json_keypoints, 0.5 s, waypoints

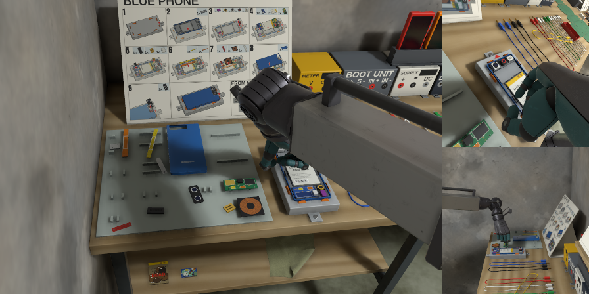R 488 -537 52, 14 4 -99, -70 -70 -13, 3, tips 18 31 103, 19 62 104, 7 36 86, -8 31 78, -18 32 70. Base. Camera 487 56 588, 15 -74 -65, -97 -25 6
{"arm": {"points": [471.4, -541.5, 170.6, 496.0, -528.7, 53.3, 480.2, -544.4, 50.5], "thumb": [17.7, 31.5, 103.5], "index": [18.6, 61.8, 104.1], "middle": [6.7, 36.3, 86.4], "ring": [-8.5, 31.5, 78.1], "little": [-18.2, 32.2, 70.2]}, "base": [0.0, 0.0, 0.000]}

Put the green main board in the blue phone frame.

{"arm": {"points": [491.4, -535.0, 170.5, 512.8, -519.7, 53.1, 504.5, -537.8, 50.9], "thumb": [17.7, 34.0, 103.7], "index": [18.5, 61.5, 104.4], "middle": [5.7, 36.3, 86.9], "ring": [-8.5, 31.5, 77.2], "little": [-18.1, 32.2, 71.0]}, "base": [0.1, 0.1, 0.000]}
